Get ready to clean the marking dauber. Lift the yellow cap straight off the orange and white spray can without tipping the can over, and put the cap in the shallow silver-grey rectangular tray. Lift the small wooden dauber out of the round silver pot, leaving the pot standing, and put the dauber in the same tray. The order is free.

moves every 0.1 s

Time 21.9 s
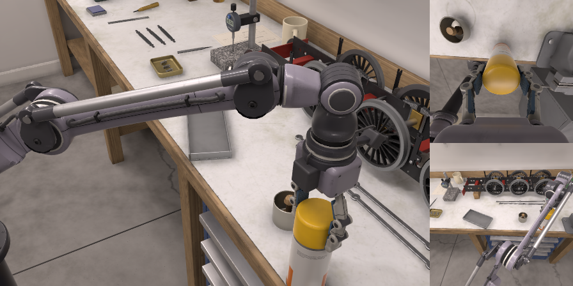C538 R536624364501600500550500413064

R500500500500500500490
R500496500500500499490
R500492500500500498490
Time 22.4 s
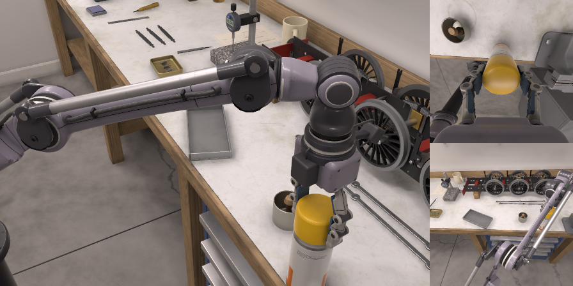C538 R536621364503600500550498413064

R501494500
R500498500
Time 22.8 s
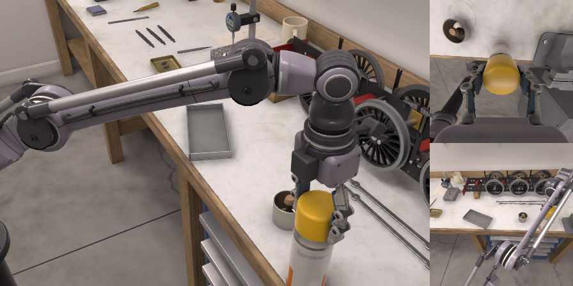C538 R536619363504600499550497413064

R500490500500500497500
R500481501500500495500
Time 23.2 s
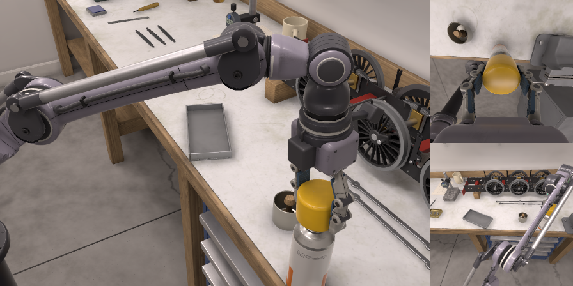C538 R536613365508600499550495413064

R488488533500501503500
R484489543501501505500
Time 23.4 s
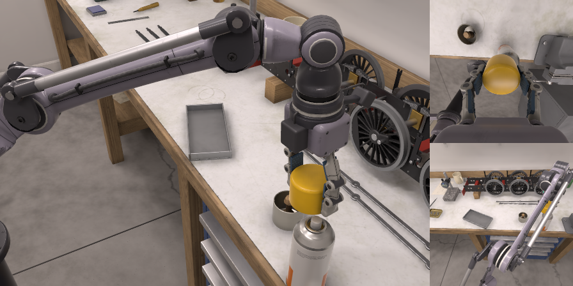C538 R534611369507600499550496413064

R481491548501501505500
R481494550501502504500
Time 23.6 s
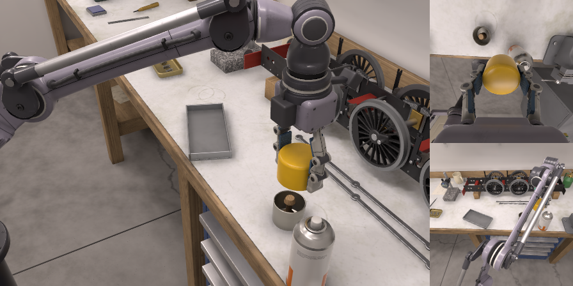C538 R530609382503600500549498413064

R481496551500503503500
R481497550500503502500
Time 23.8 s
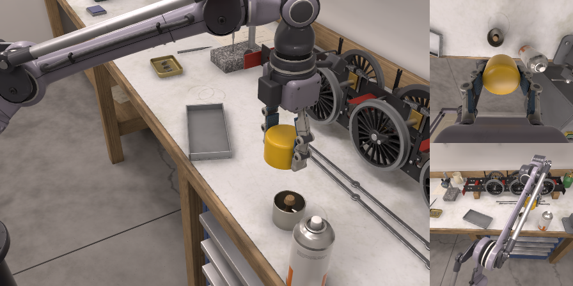C538 R526608393501600500547499412064

R481499550501503501500
R481501550501503501500
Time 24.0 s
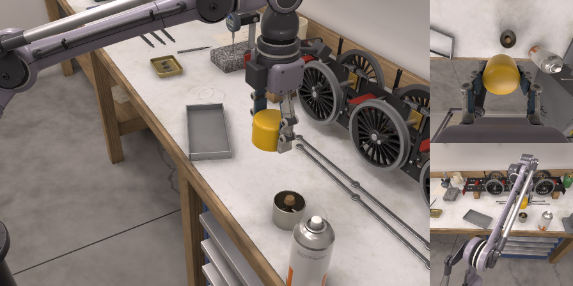C538 R523607401500600500545500411064

R481504551500503500500
R481506550500502500500
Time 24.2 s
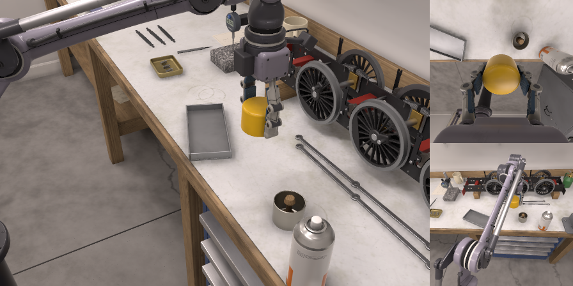C538 R518608415500600500543500410064

R481508549501502500500
R481510549501503501500
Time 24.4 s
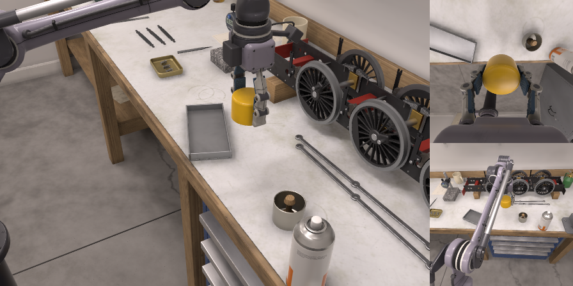C538 R514610426500600500541500409064

R482512549500503500500
R482515549500503500500
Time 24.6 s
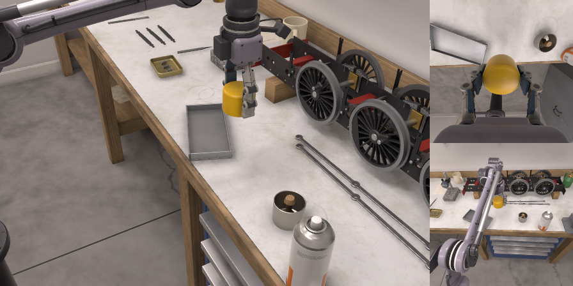C538 R510612437500600500539500408064

R482518548
R483521545501502501500
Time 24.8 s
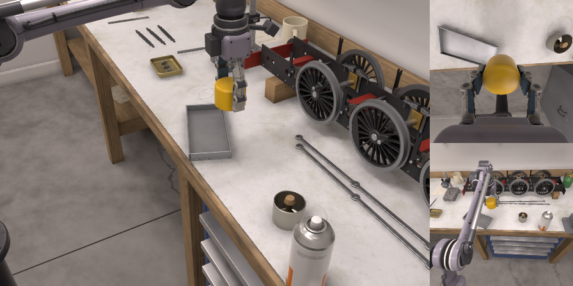C538 R507615445500600500538500407064

R483525544501503500500
R483527542500503500500
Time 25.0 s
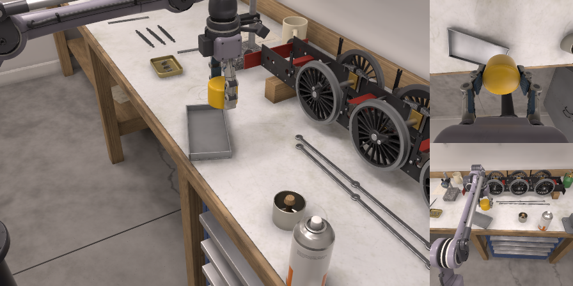C538 R502622457500600500535500406064

R484531541500503500500
R485534538
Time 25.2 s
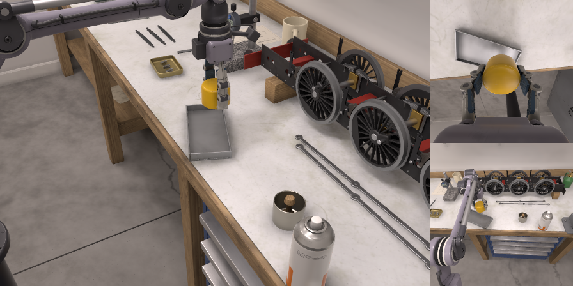C538 R500626464500600500534500406064

R486537533500502501500
R488537528
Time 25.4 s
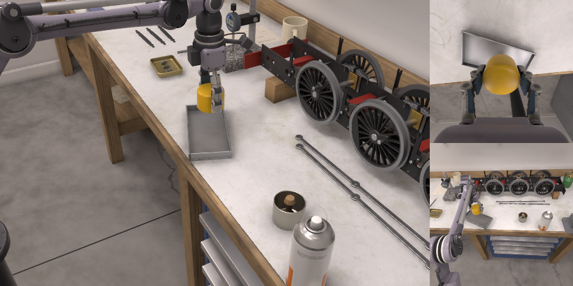C538 R496636473500600500532500405064

R492532518
R496524509501500500500
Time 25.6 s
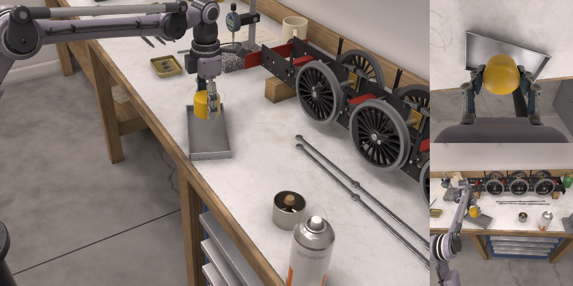C538 R494644478500600499532500405064

R499513503
R499504501
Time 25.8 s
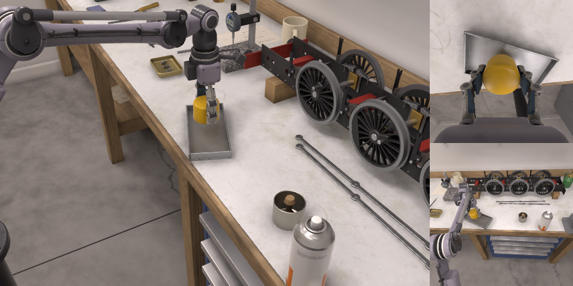C538 R493647478500600500531500405064

hold
hold
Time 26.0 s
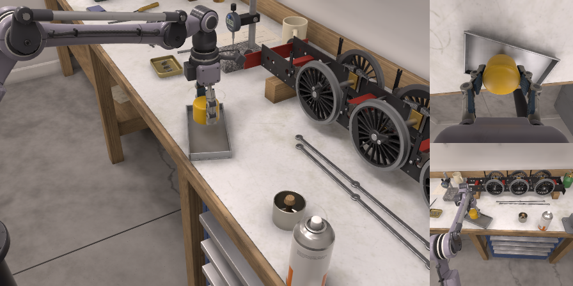C538 R493647479500600500531501405064

R500504505
R499508509
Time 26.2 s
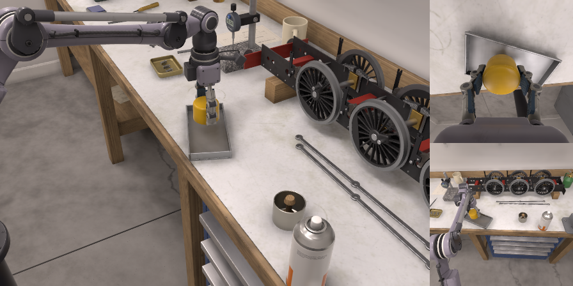C538 R493648480500600500531501405064

R499513508
R500515502
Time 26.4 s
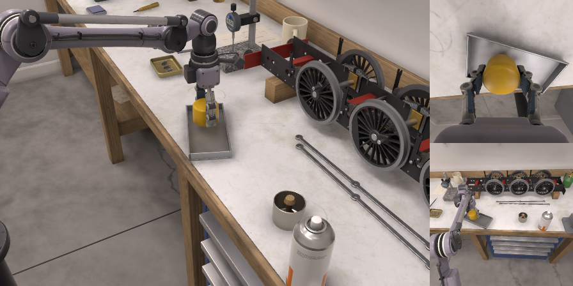C538 R493651481500600500531500405064

R500514500
R501511500
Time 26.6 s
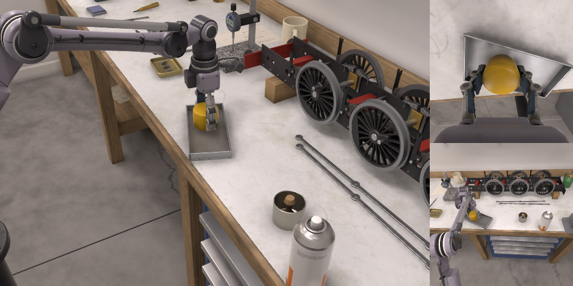C538 R493654481500600500531501405064

R501506500
hold
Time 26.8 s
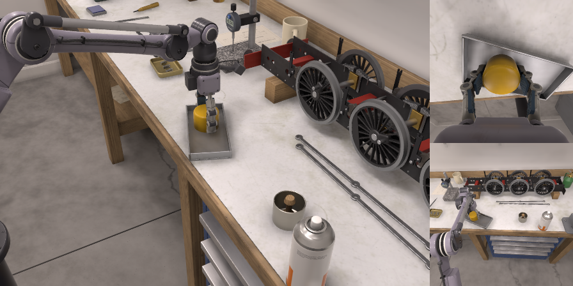C538 R493655481500600500531501405064

hold
R500500500500500500515
hold
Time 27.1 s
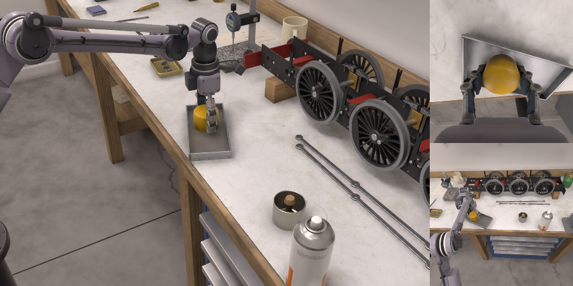C538 R493655481500600500531501405064

hold
hold
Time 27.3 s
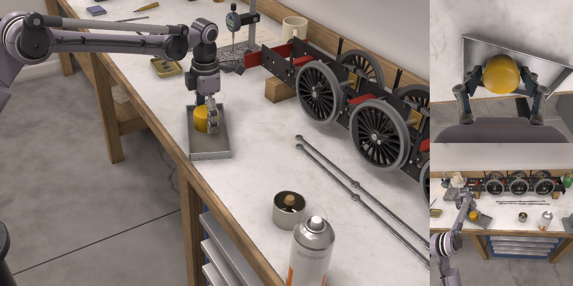C538 R493655481500600500531501405079

R500498500
R500491500
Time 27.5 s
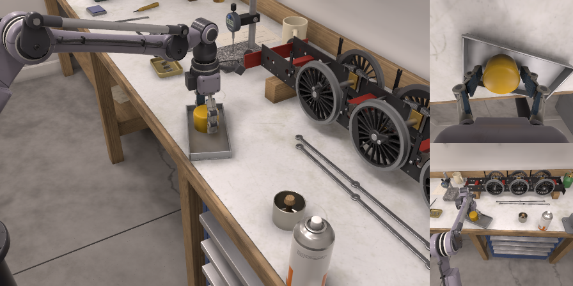C538 R493655481500600500531501405079

R499483500
R499475500
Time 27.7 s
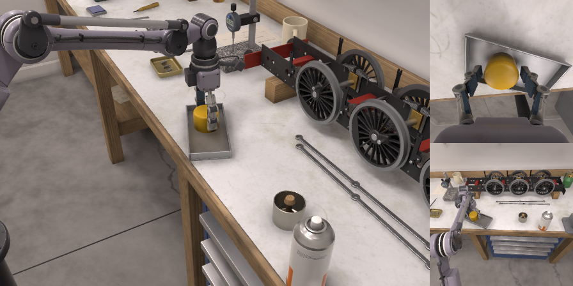C538 R493653481500600500531501405079

R500470500
R500472499
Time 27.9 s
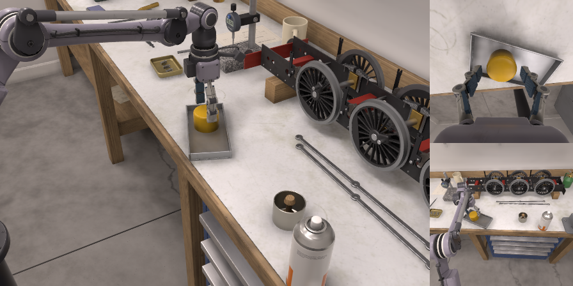C538 R493645481499600500531500405079

R500480499500500499500
R500490500
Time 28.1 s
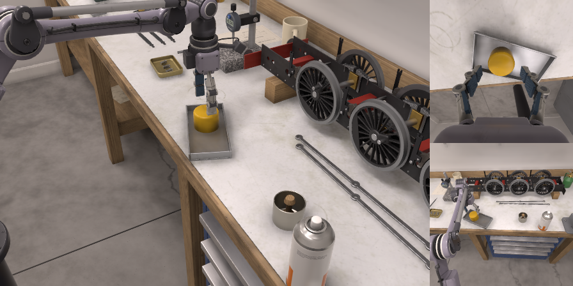C538 R493640481500600500531500405079

hold
R500500500
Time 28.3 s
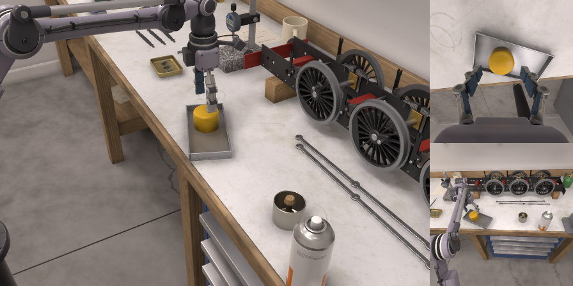C538 R493639481500600500531500405079

hold
R500498499500500500463
R502490496
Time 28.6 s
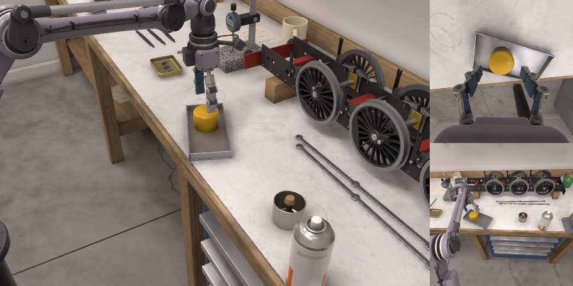C538 R493639481500600500531500405079

R505480491500501500500
R510473481500502500500
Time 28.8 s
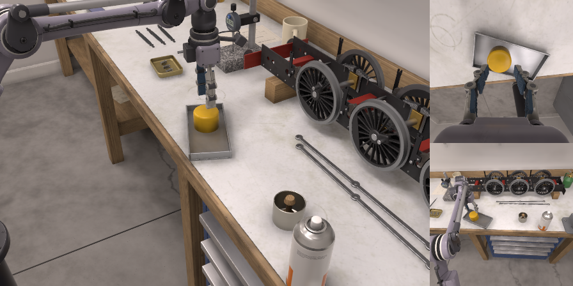C538 R494635479500600500531500405043

R516470470500502500500
R520472461500503500500
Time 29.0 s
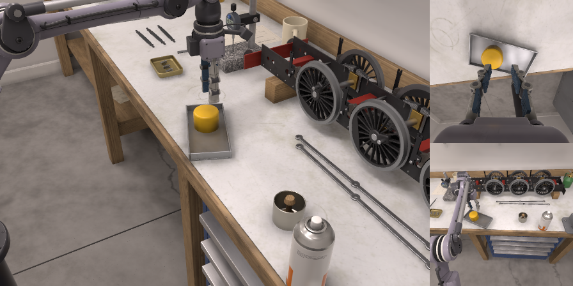C538 R497628473500600500529500404042

R522477457500504500500
R524482454500504500500
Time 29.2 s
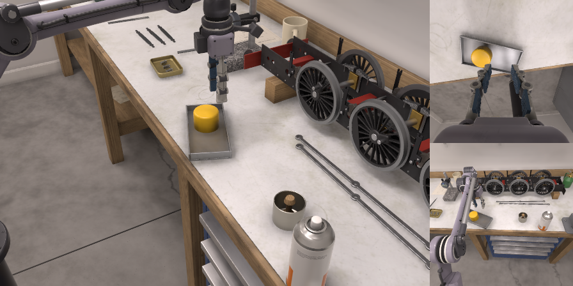C538 R502623464500600500527500404042

R524487454499504500500
R525491452499504500500
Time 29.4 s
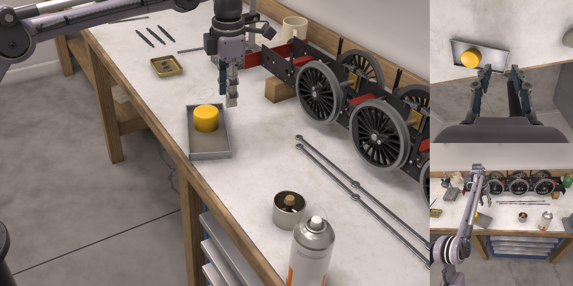C538 R507620453500600500524500403042

R525494453500504500500
R526497451500504500500
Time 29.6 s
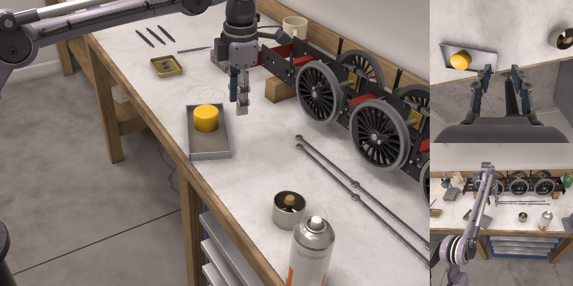C538 R512619443500600500521500402042

R526501453500504500500
R526504452499504499500
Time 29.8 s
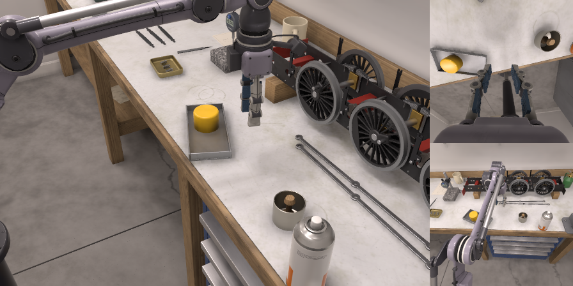C538 R518619432499600500518501402042

R525507453499504499500
R525511453500504500500
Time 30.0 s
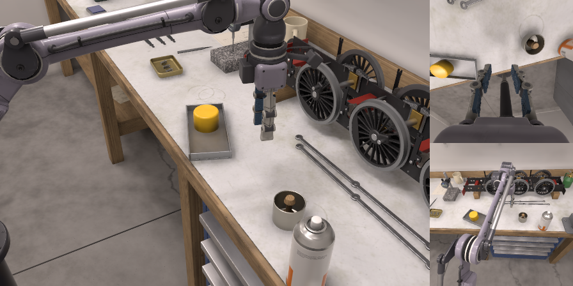C538 R523620422500600500515500401042

R524515455500504500500
R522521459499504500500
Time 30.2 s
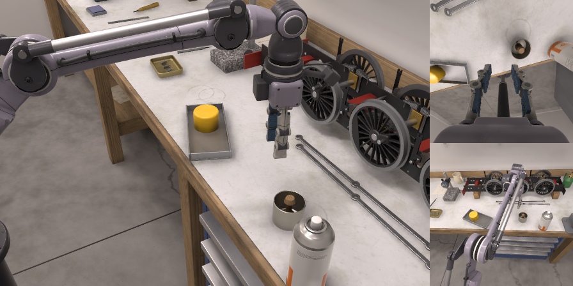C538 R527622414500600500513500401042

R519526463499503500500
R513527475
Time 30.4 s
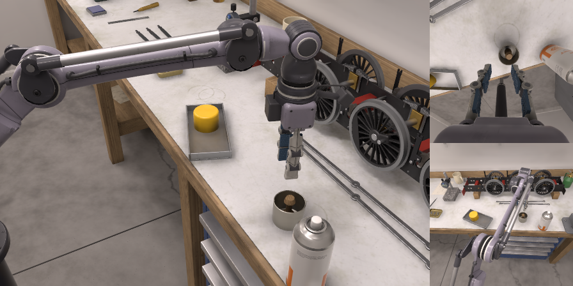C538 R533629404500600500509500400042

R507523488500501499500
R503513497
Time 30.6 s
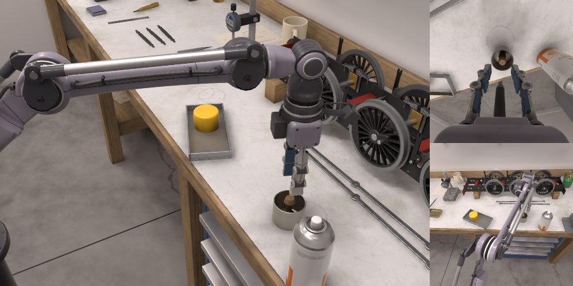C538 R534634401500600500509500400042

hold
R500500500
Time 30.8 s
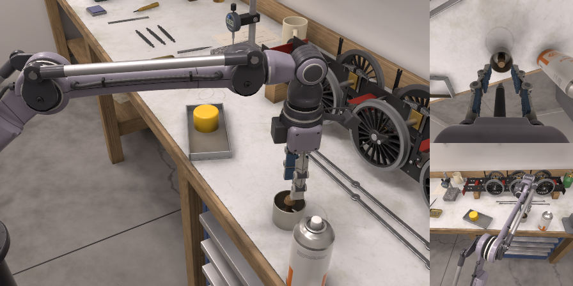C538 R534635401500600500509500400042

hold
R499501500
R498506499
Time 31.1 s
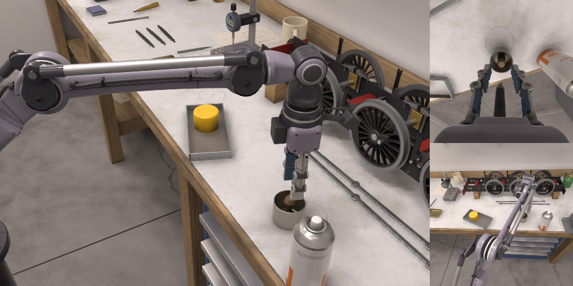C538 R534636400500600500509500400042

R498511499
R499514499
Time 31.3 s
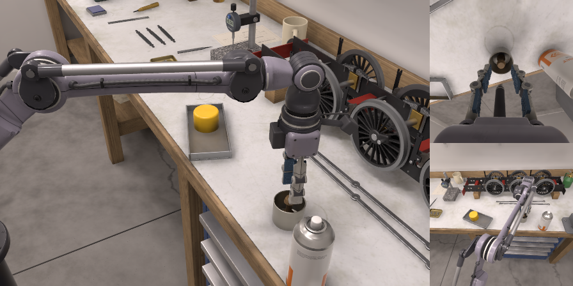C538 R534638400500600500509500400042

R499514500
R500512500
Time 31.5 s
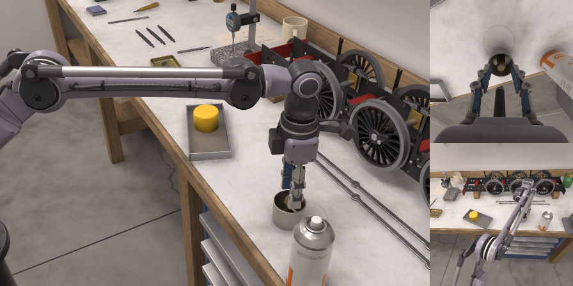C538 R534641400500600500509500400042

R500509500
R500505500
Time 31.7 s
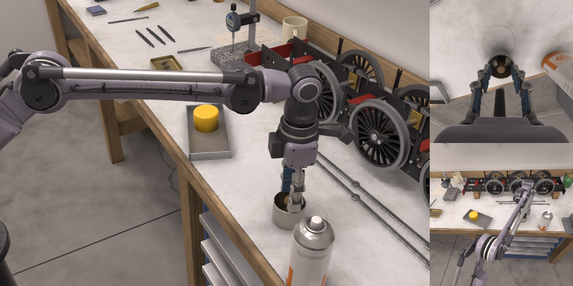C538 R534643400500600500509500400042

R500502500
hold
hold
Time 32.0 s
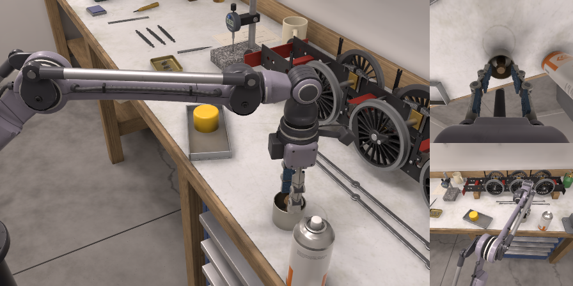C538 R534643400500600500509500400042

R500500500500500501468
hold
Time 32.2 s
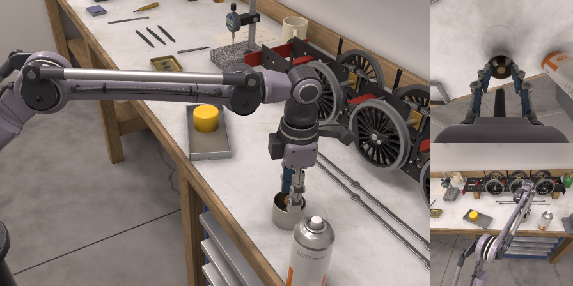C538 R534643400500600500509500400039

hold
hold
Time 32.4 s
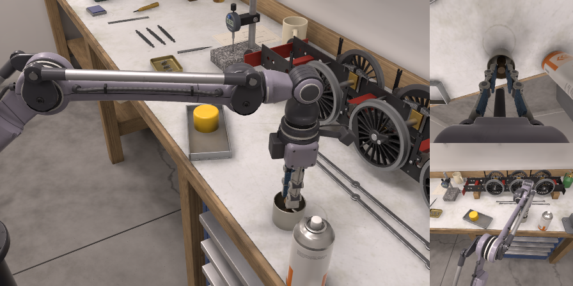C538 R534643400499600500509500400018

R500499500
R500492500
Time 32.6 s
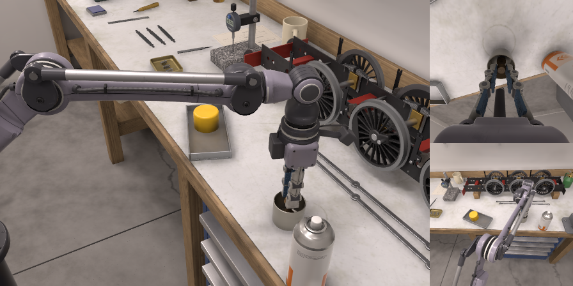C538 R534643400499600500509500400018

R500483500
R500474500
